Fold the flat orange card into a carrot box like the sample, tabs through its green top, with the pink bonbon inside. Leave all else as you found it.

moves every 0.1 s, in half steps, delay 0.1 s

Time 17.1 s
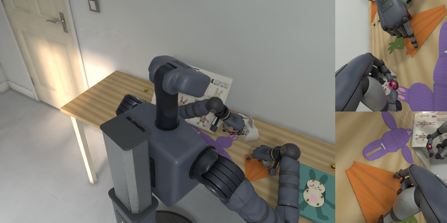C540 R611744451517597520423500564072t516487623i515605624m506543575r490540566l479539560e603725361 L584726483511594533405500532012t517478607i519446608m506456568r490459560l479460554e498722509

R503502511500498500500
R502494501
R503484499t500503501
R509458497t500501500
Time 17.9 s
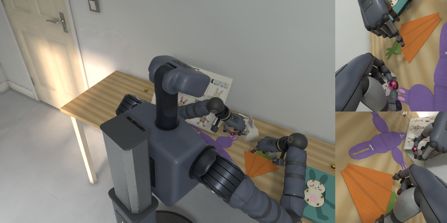C540 R616733452509598519422495562055t515500624i515595626m506543575r490540566l479539560e609720364 L588727480511594533405500532012t517478607i519446608m506456568r490459560l479460554e503722506

R569490470496498530500t501513484i500491489 L562516446
R569488470495498530500t500510485i500489484 L558514450
R566490471495498530500t501512490i501490484 L558514451
R566492471495498530500t500504496i501490491e532452517 L558522451t499499499i501505497r500500501
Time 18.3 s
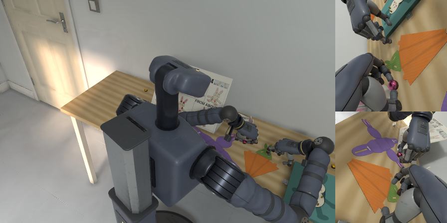C540 R630731445486598516424479562032t516515609i515581613m506543575r490540566l479539560e614714368 L601730469511594533405499532012t517478607i519446608m506456568r490459560l479460554e515721497

R564492470493498527500t500504499i500496497e536442512 L555532453498502499500t499498499e537488470
R542494480494500517500t500503499i500496499e525460508 L550542457m500500499r499500500e531478489
R513498494t500502499l500500499 L540548467t499497499r499499498l500500499e525476500
Rt500505499i501494498m500500497r500501498l500500498 L523534482m500500498e514484502
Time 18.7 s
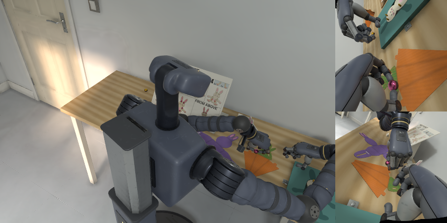C540 R640729440470595512428469562023t516521606i516574608m506543575r490540566l479539560e619706370 L613738459510594533405499533012t517478607i519447608m506456567r490459560l479460554e522717493

Rt500499500i500499500m500500499r500501500l501500500 Lm500500498r500499498l500499498
R500500500t500504500i501494499m500500498r500501499l501500499 Lt500498499
Rt501499501i500501501m500500502r500500501l500500501 Lt500500499i500504498l501500500
Lm500500501r500501501l501501501
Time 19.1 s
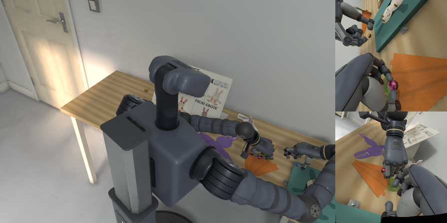C540 R640729440470595512428469562018t516523606i517569607m506543573r490541565l479539559e619706370 L615741458511594532405500533011t516478607i519446608m506456565r490458558l478459552e523716494

Lt500499499m500500502r500501502l500501502
L500508500e499498504
L500522500e498492512
L500530500e498492514
